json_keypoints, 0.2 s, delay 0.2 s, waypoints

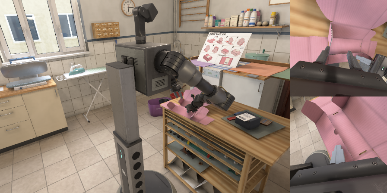R 475 -23 889, 17 63 -76, 97 -25 1, 0. L 522 132 960, 24 -32 -91, -9 -95 31, 56. Base. Camera -544 -895 1609, 51 76 -40, 82 -57 -6
{"right": {"points": [454.8, -98.2, 980.3, 465.4, -20.5, 888.9, 484.7, -25.5, 889.1]}, "left": {"points": [492.4, 170.5, 1069.2, 518.3, 95.7, 971.4, 524.9, 167.3, 947.7]}, "base": [0.0, 0.0, 0.000]}

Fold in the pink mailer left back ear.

{"right": {"points": [455.2, -97.3, 973.7, 464.6, -20.2, 881.7, 484.0, -25.1, 881.7]}, "left": {"points": [500.2, 86.5, 1056.0, 518.9, 27.5, 941.8, 537.5, 125.5, 937.8]}, "base": [-0.4, 0.0, 0.000]}
